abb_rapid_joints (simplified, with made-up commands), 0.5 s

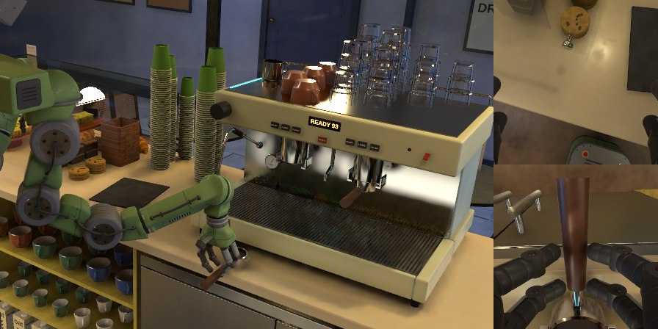R joints 43 -16 65 64 135 136 -2, 408 -470 27, 14 0 -99, 0 100 0, 21, tips 18 -20 145, 18 17 144, -18 17 144, -18 -17 144. L joints 16 -26 92 78 114 155 -157, 488 311 254, 45 13 -88, 26 -96 0, 126, tips 18 74 147, 18 -74 147, -18 -74 147, -18 74 147. Torso joints 782. Camera -868 -1275 901, 81 47 -35, 52 -85 6
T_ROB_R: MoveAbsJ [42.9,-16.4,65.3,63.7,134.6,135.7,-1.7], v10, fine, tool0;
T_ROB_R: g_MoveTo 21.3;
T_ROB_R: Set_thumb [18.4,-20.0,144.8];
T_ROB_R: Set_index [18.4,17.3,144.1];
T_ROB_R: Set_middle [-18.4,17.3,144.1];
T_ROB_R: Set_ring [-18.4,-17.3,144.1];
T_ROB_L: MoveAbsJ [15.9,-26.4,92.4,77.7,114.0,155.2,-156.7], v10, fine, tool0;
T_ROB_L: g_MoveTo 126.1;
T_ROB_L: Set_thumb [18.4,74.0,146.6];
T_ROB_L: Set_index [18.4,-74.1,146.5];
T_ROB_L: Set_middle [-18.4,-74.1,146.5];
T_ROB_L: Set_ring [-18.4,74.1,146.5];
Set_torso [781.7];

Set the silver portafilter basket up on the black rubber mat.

T_ROB_R: MoveAbsJ [42.8,-15.8,62.8,64.1,136.3,133.2,0.0], v30, fine, tool0;
T_ROB_R: g_MoveTo 10.2;
T_ROB_R: Set_thumb [18.4,-12.9,144.4];
T_ROB_R: Set_index [18.4,8.2,143.8];
T_ROB_R: Set_middle [-18.4,8.4,143.7];
T_ROB_R: Set_ring [-18.4,-8.6,143.7];
T_ROB_L: MoveAbsJ [15.8,-26.3,92.4,77.6,114.0,155.2,-156.7], v10, fine, tool0;
